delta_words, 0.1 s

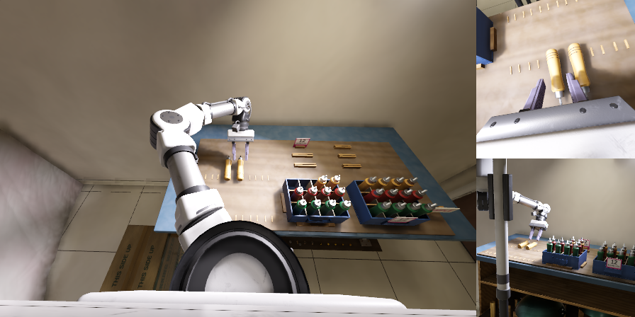R 10 584 456, -1 77 -64, -100 0 2, 43. Base. Camera 1451, 0 79 61, 100 0 0

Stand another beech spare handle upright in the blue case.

R right 1 down 21 tipaway 0 B500500500
